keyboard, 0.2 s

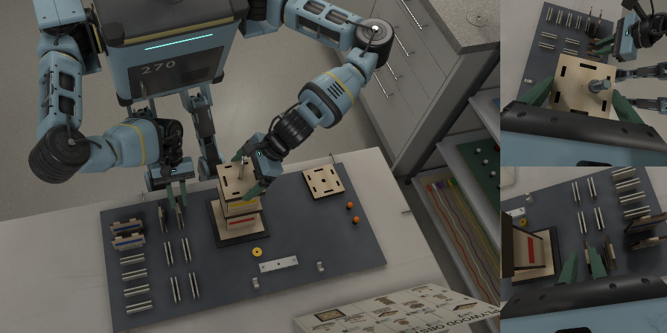R -124 1134 590, 16 81 -56, -96 1 -26, 22. L 45 995 593, -52 84 -14, -26 0 96, 103. Base. Camera 1250, 6 84 53, 100 -7 0

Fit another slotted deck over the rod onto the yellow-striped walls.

L> d1 f3 x10
